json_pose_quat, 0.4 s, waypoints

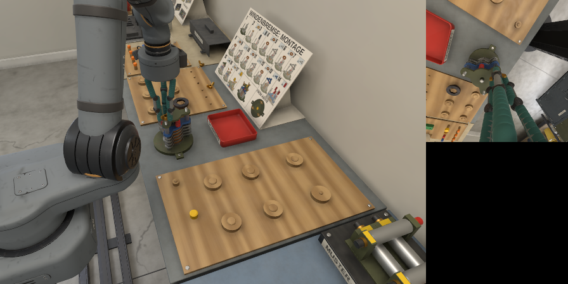R 380 295 1004, -1 0 -100, -34 -94 0, 18. Base. Camera 254 -409 1549, 27 68 -68, 93 -36 1
{"arm": {"position": [0.380, 0.295, 1.004], "rotation": [0.000, -0.985, 0.173, 0.004], "gripper": 0.018}, "base": [0.000, 0.000, 0.000]}

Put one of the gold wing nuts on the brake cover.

{"arm": {"position": [0.380, 0.295, 1.000], "rotation": [0.001, -0.985, 0.173, 0.003], "gripper": 0.000}}
